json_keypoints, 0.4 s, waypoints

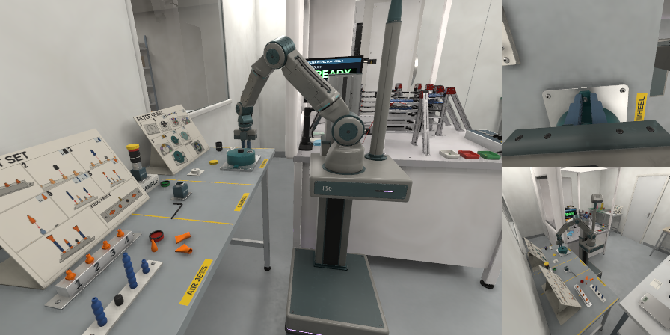R -149 -455 32, 0 -1 -100, 3 100 -1, 14. Base. Camera 1064 -143 420, -91 -22 -35, -21 98 -5
{"arm": {"points": [-149.5, -453.8, 152.0, -149.4, -471.9, 32.2, -148.6, -438.0, 31.9]}, "base": [0.0, 0.0, 0.000]}

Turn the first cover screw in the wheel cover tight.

{"arm": {"points": [-148.4, -461.8, 152.1, -148.5, -479.1, 32.2, -147.6, -446.3, 32.0]}, "base": [-0.1, 0.0, -0.002]}
